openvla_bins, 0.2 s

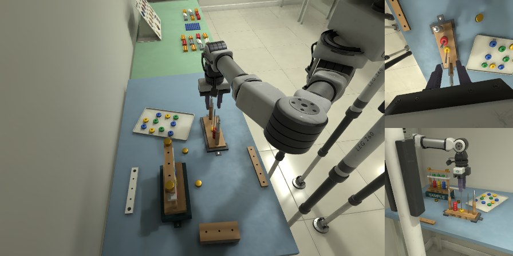R 83 -89 815, 4 66 75, -99 13 -6, 34. Base. Camera 1521, -4 -67 -75

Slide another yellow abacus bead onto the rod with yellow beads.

104 119 136 128 120 120 78 128 128 128
